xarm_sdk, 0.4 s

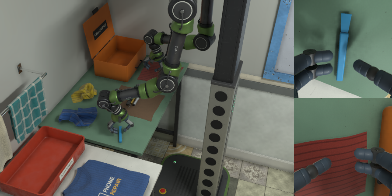R 381 -269 88, 27 0 -96, 96 1 27, 33, tips 0 -26 129, 12 25 131, -12 25 130. L 364 277 25, 0 0 -100, -91 -41 0, 29, tips 0 24 129, 12 -23 130, -12 -22 131. Base. Camera -278 1647 1401, 27 -75 -60, -94 -34 1
right.set_servo_cartesian([380.9, -269.2, 87.5, 164.1, 0.0, 90.3])
right.set_gripper_position(225)
right.move_thumb(0.0, -25.9, 129.2)
right.move_index(11.5, 24.6, 130.7)
right.move_middle(-11.5, 24.7, 130.3)
left.set_servo_cartesian([364.2, 276.7, 25.4, 180.0, 0.1, -65.9])
left.set_gripper_position(198)
left.move_thumb(0.0, 23.9, 129.1)
left.move_index(11.5, -22.8, 130.5)
left.move_middle(-11.5, -22.4, 130.9)
base.move(0.0, 0.0, 0.0)

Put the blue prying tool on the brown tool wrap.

right.set_servo_cartesian([381.0, -269.3, 87.6, 164.1, 0.0, 90.3])
right.set_gripper_position(226)
right.move_thumb(0.0, -25.9, 129.1)
right.move_index(11.5, 24.7, 130.6)
right.move_middle(-11.5, 24.7, 130.2)
left.set_servo_cartesian([364.8, 276.4, 15.1, 180.0, 0.0, -65.9])
left.set_gripper_position(173)
left.move_thumb(0.0, 22.1, 128.7)
left.move_index(11.5, -21.7, 130.5)
left.move_middle(-11.5, -21.5, 129.9)
base.move(0.1, 0.0, 0.0)
